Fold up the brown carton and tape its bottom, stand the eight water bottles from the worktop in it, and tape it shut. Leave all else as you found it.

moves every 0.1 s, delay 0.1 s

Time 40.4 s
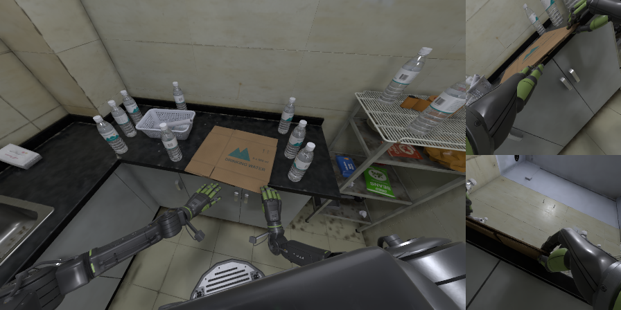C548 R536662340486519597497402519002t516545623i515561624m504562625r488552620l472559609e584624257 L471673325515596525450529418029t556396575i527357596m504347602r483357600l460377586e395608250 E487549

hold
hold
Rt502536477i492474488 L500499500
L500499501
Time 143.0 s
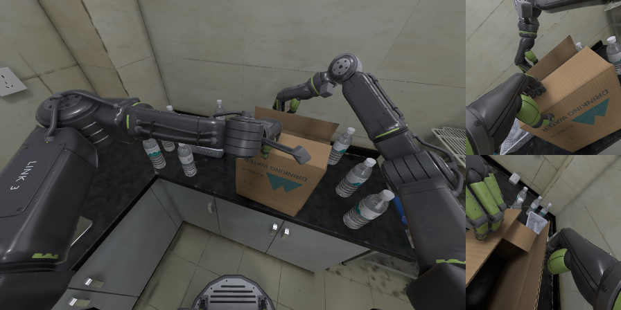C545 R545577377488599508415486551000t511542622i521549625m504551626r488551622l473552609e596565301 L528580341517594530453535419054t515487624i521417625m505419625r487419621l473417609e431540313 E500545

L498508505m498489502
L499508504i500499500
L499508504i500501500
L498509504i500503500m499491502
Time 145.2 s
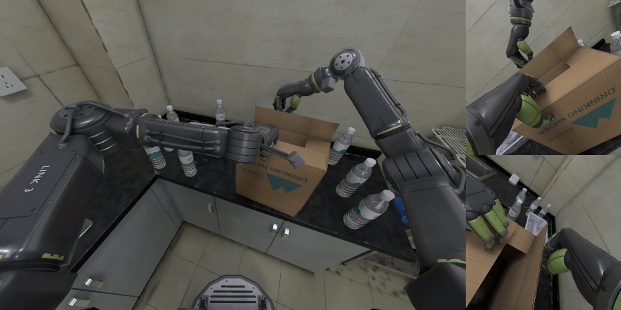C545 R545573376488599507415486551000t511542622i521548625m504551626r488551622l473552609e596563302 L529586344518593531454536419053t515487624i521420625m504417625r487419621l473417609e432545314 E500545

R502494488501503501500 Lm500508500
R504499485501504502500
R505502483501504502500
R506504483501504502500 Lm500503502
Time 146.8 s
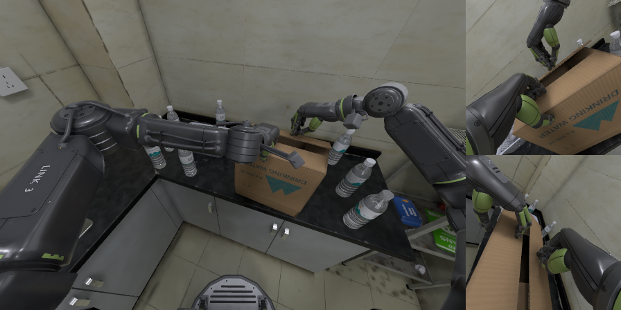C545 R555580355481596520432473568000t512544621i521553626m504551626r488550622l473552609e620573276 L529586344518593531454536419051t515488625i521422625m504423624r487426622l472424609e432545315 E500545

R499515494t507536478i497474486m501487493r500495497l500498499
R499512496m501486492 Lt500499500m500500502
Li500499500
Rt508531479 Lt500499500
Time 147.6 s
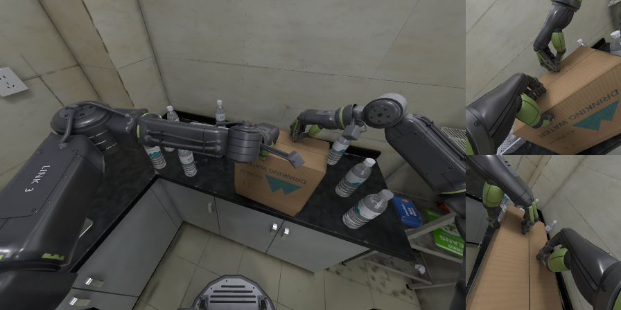C545 R555582354482596520432472568000t512551619i521545623m509556626r488545619l473550608e621574274 L529586345518593531454536419052t515488625i521421625m504422624r487426622l472424609e432545315 E500545

R499503500t506516491i499490495m495488495r500502501 L498501499t500504500i500494500m500493501r500490500l500491501
R500496501t505508495i501494498m496490496r500503502l500501501 L497495498498500501500t500506500i500492500m500491501r500487500l501490500e498493499
R501488501t504500499i502499500m499492498r500503502l500501501 L497487495m500493501r500490500l500491499e498487498
R502483502t504493502i502503501m500496499r500503501 L495481492m500495501l500495499
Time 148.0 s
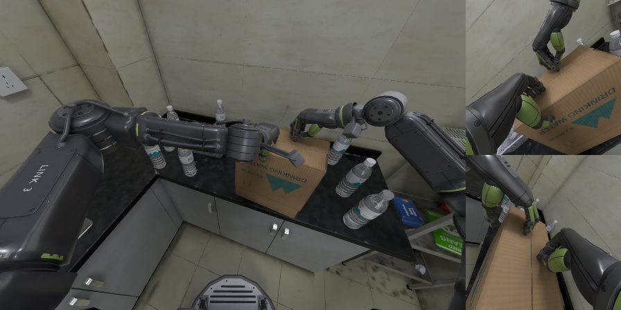C545 R555581354482597519432474568000t511550620i522546624m503555627r488548620l473552609e620573275 L528584344517594530454535418064t515493624i521413625m504415625r487414622l473413610e431542314 E500545

R503479503l500501500 L494479490m500496501
R505476506i501503501 L491476491m500497500
R506475507t502497501 L489474492
R508472505r500501500 L488471494m500500499
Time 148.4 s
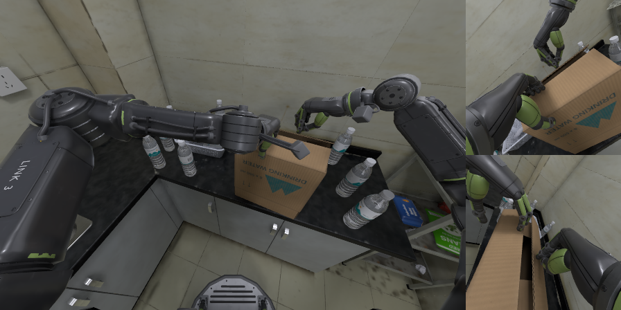C545 R557572356482597518432474568000t511546620i522546624m503553627r488550621l473553609e618569279 L525575340517594530454534418069t515495624i521412625m504410626r487411622l472410609e428536312 E500545

R510468502i501504501m501498499 L488467496m500502500e489481493
R510464497 L490463497e492478492
R508459493r500501500 L493461498e495479492
R505454490 L496465499
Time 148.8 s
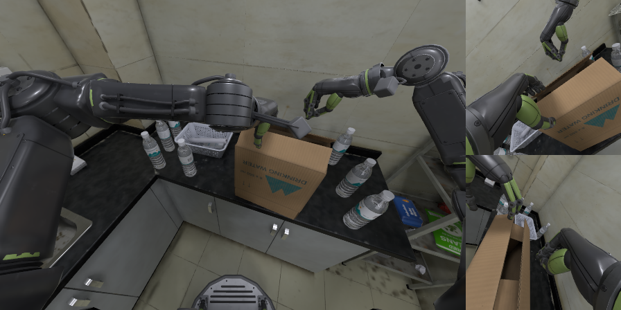C545 R562558356482597518432474568000t511545620i522545624m504553627r488551621l473553609e617563282 L521561339517594529454534418068t515495624i521412625m504412625r487411622l472410609e424527308 E500545

R501451489 L498472499
R499452488r500501500 L498483499
R498456488t502497501m500497499 L498493499
R498466490
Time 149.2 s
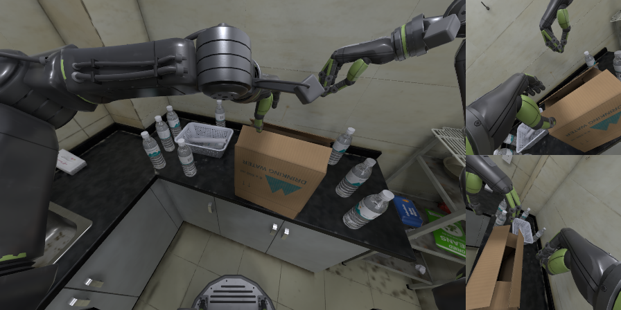C545 R563538352482597518432474568000t511545620i522545624m504553627r488552621l473553609e614552287 L520551339517594529454534418068t515495624i521412625m504412625r487411622l472410609e424524307 E500545

R499478493i502505502r500501500 L499499499
R499489497
hold
Rr500501500
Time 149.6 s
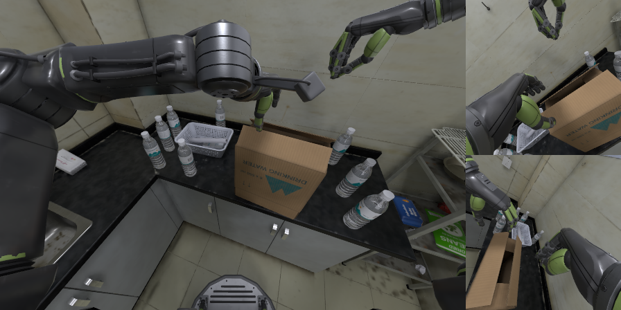C545 R563530350481597518432474568000t512543621i524549625m504552627r488553621l473553609e613549288 L521551339517594529454534418068t515495624i521412625m504412625r487411622l472410609e424524307 E500545

Rt500499500i499500500 L499499499
Rt501516493i498490496m501494496r500499500l500499500
Rt504531483i497482491m501489494r500497499 B499497500
Rt504531481i496482490m501489493r500497499l500498499 B499491499
Rt503522487i499489494m500490494l500499500 B498484498
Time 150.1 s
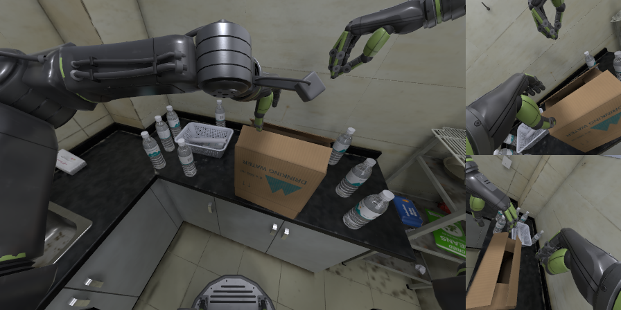C545 R563530350482597518432474568000t510548619i520545623m505553627r488552620l473552609e614549288 L521551339517594529454534418068t515495624i521412625m504412625r487411622l472410609e426524307 E500545

Rt504513493i503494498m499491496 B497479498
Rt503504497i505499500m498493497r500501501l500501500 B496473497
Rt502496501i505503502m500496499r500502501 B495468497
Rt501493502i501507503m500496499 B494463496
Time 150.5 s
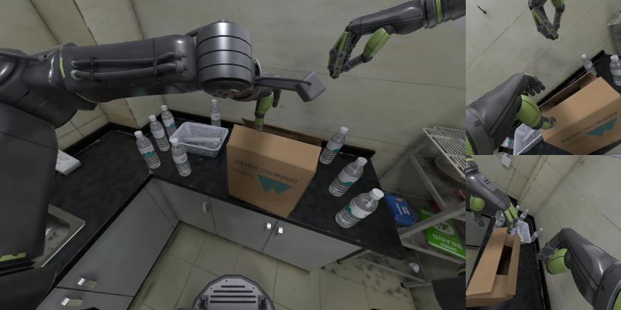C545 R563530350482597518432474568000t510548618i523543623m504554627r488552621l473552609e615549288 L521551339517594529454534418068t515495624i521412625m504412625r487411622l472410609e427524307 E500545

R500499498m500497499l499501500 B493458496
Rr500501500 B493454495
Ri500501500 B493451495
Ri500501500 B492447495
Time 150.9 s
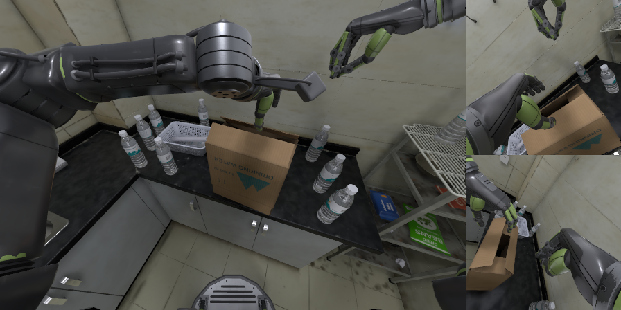C545 R563530350482597518432474568000t511544620i523549625m504552627r488553621l472553609e616549288 L521551339517594529454534418068t515495624i521412625m504412625r487411622l472410609e428524307 E500545

Ri500501500r500501500l500501500 B491445495
B491441494
Rm500498499 B491440494
Rr500501500 B490439494
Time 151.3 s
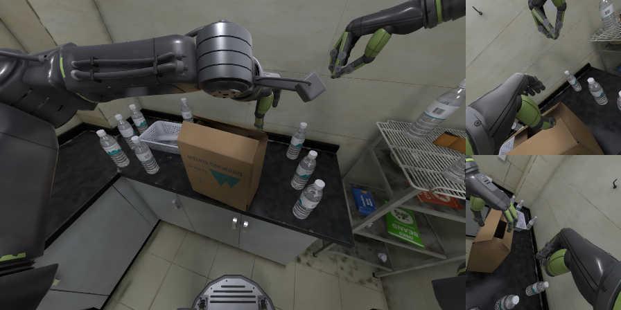C545 R563530350482597518432474568000t511542620i522546624m504552627r488554621l472554609e616549288 L521551339517594529454534418068t515495624i521412625m504412625r487411622l472410609e428524307 E500545

Rt500500501m501498499l500501500 B490438494
Ri500502501 B490439493
Rr500501500 B491439493
B491441494
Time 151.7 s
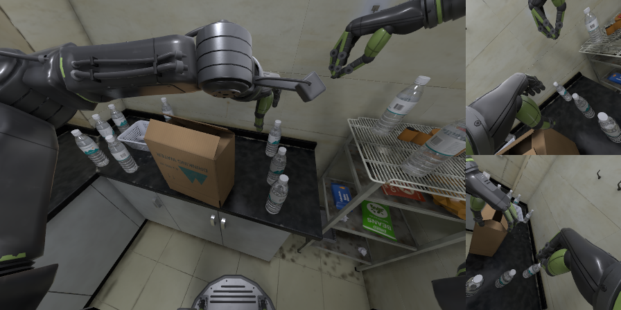C545 R563530350481597518432474568000t511543621i522547625m505551627r488555621l473554609e616549288 L521551339517594529454534418068t515495624i521412625m504412625r487411622l472410609e428524307 E500545

Rl500501500 B491442495
Rr500501500 B491445495
B492446494
Ri499499500l500501500 B492450495
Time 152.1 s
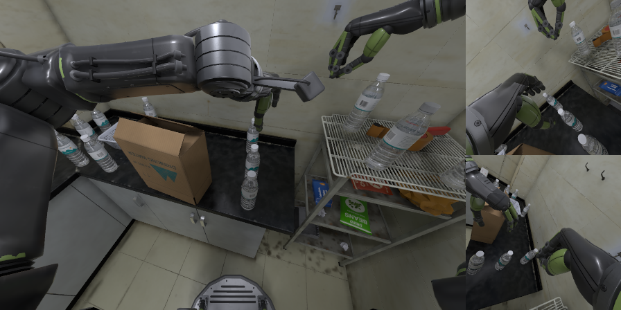C545 R562530350481597518432474568000t511543621i522548625m505551627r488556621l473555609e615549288 L520551339517594529454534418068t515495624i521412625m504412625r487411622l472410609e427524307 E500545

Rr500501500 B493455495
B494459496
Rl500501500 B495464496
Rr500501500 B495469497
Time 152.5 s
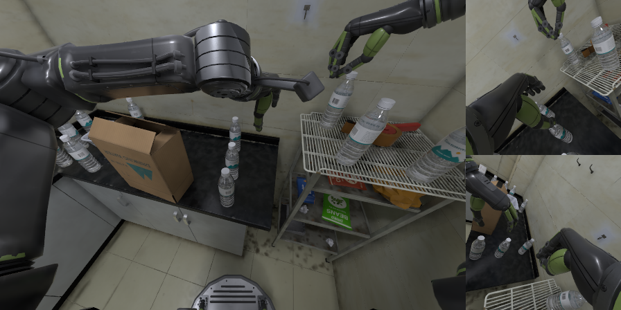C545 R562530350481597518432474568000t511543621i522548625m505551627r488557621l473556609e613549288 L520551339517594529454534418068t515495624i521412625m504412625r487411622l472410609e425524307 E500545

B496475498
Rl500501500 B497480498
Rr500501500 B498485498
B499491499
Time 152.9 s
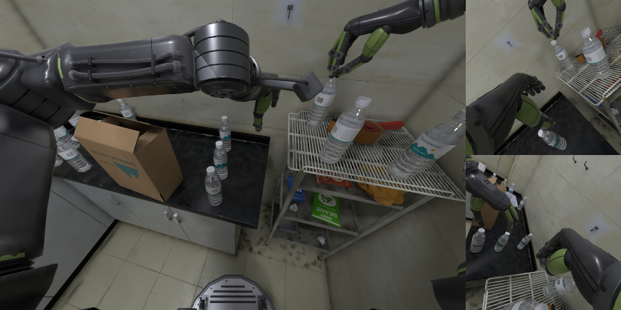C545 R562530350481597518432474568000t511543621i522548625m505551627r488558621l473557609e612549289 L520551339517594529454534418068t515495624i521412625m504412625r487411622l472410609e424524307 E500545

Rl500501500
Rr500501500
hold
Rl500501500
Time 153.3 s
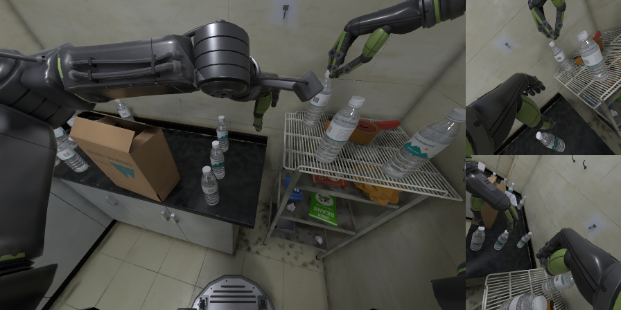C545 R562530350482597518432474568000t511543621i522548625m505551627r488559621l473558609e612549289 L520551339517594529454534418068t515495624i521412625m504412625r487411622l472410609e424524307 E500545

Rr500501500
hold
Rl500501500
Rr500501500
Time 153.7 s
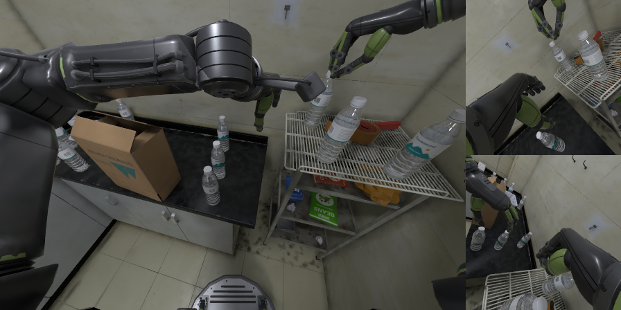C545 R563530350481597518432474568000t511543621i522548625m505551627r488560621l473559609e613549288 L521551339517594529454534418068t515495624i521412625m504412625r487411622l472410609e424524307 E500545

hold
Rl499501500
Rr500501500 E496498
E477489
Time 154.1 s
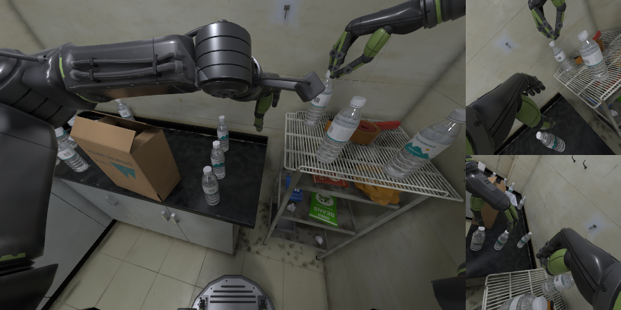C545 R562530350482597518432474568000t511543621i522548625m505551627r488561621l473561609e613549288 L521551339517594529454534418068t515495624i521412625m504412625r487411622l472410609e424524307 E500545

E445476
Rr500501500 E413462
E392453
E390452
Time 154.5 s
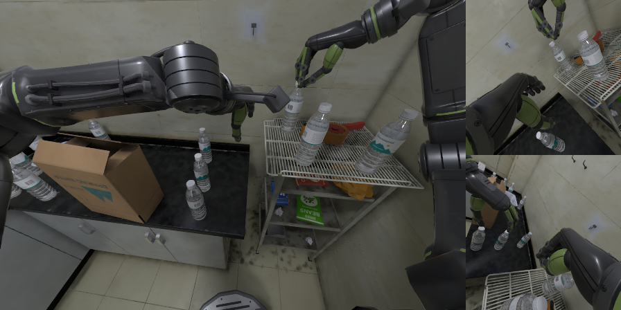C539 R532532360478597513417474550000t511543621i522548625m505551627r488562621l472561609e595551313 L494553340509594532475534409068t515495624i521412625m504412625r487411622l472410609e408526286 E486539

Rr500501500 E409460
E442475
hold
Rr500501500
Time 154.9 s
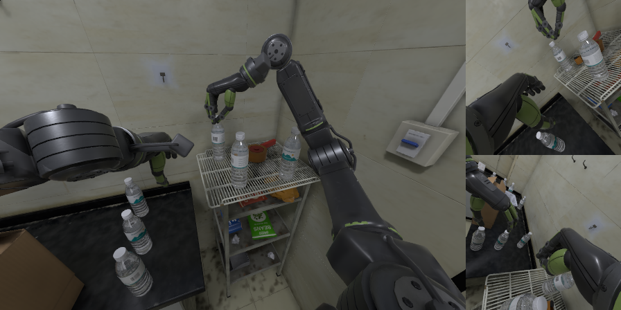C529 R483535362474597504405474517000t511543621i522548625m505551627r488563621l472561609e559554341 L455556329497594534509534406068t515495624i521412625m504412625r487411622l472410609e395529248 E465530

hold
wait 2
Rr500501500
B500501501
B504508505
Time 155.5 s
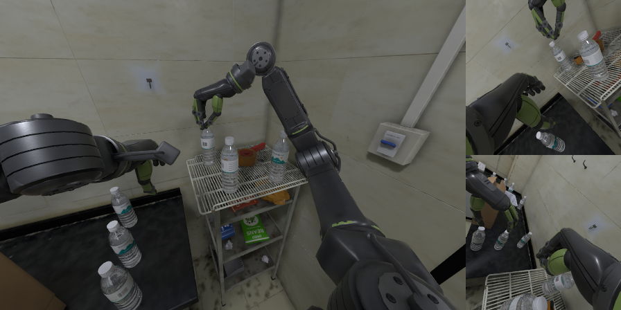C529 R480536362474597504405474515000t511543621i522548625m505551627r488564621l472561609e557554342 L453557328496594534512534407068t515495624i521412625m504412625r487411622l472410609e394529245 E464529

B510520514
Rr500501500 B516534524
B520545533
B523551537
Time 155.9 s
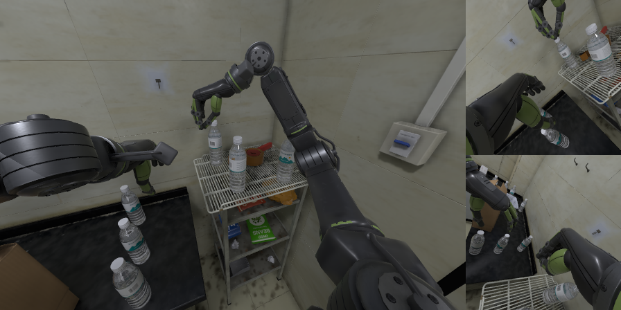C529 R478536361474596503405473515000t511543621i522548625m505551627r488565621l472561609e547554341 L451556328495594533511534407068t515495624i521412625m504412625r487411622l472410609e386530241 E464529

B523551537
Rr500501500 B521547533
B517538527
B512527519
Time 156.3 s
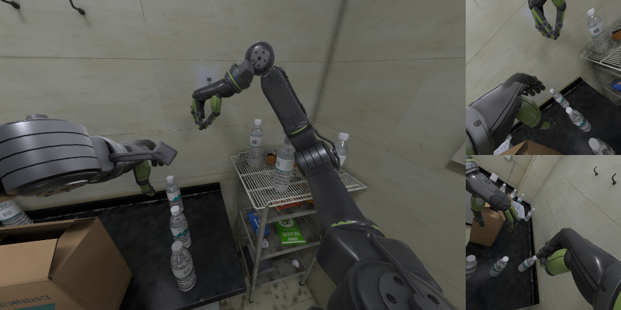C529 R481536361475597504404475515000t511543621i522548625m505551627r488566621l472561609e557554342 L453557328497594534512534407068t515495624i521412625m504412625r487411622l472410609e395529244 E464529

B505512510
hold
hold
hold
